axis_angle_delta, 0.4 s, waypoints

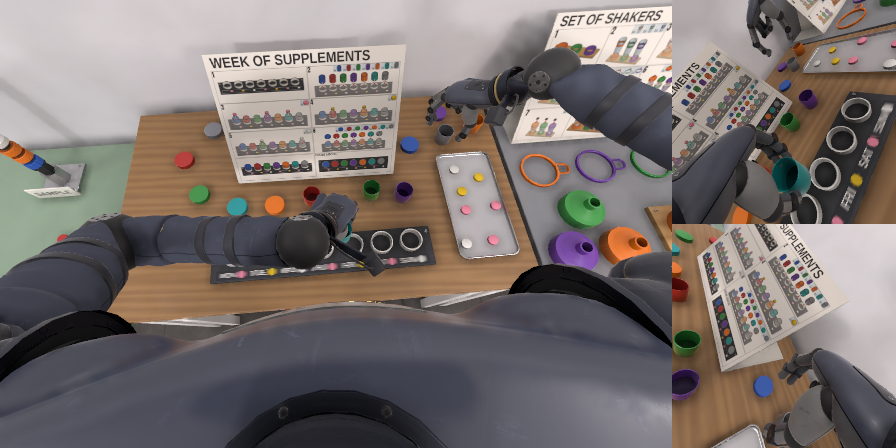R 520 -300 152, 0 0 -100, 76 64 0, 59, tips 15 10 125, 24 83 125, 6 84 126, -10 40 66, -21 39 59. L 309 -36 113, 0 1 -100, -87 50 0, 37, tips 15 -20 124, 24 -72 126, 6 -72 125, -10 -42 56, -22 -41 51. Base. Head -6 69. Camera 106 -6 675, 36 -4 -93, -10 -100 0

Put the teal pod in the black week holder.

right position: 0.0 0.0 0.0; gripper: 5.9; thumb: 0.0 0.0 0.0; index: 0.0 0.0 0.0; middle: 0.0 0.0 0.0; ring: 0.0 0.0 0.0; little: 0.0 0.0 -0.1
left position: -0.7 -8.7 -2.2; rotation: -0.01 0.02 -1.00 6.5; gripper: 2.2; thumb: 0.1 -1.4 -0.3; index: -0.1 0.7 -0.1; middle: 0.0 0.7 -0.2; ring: 0.0 0.0 0.1; little: 0.0 0.0 0.0
base: 0.0 0.0 0.0
head: 0.0 -0.1
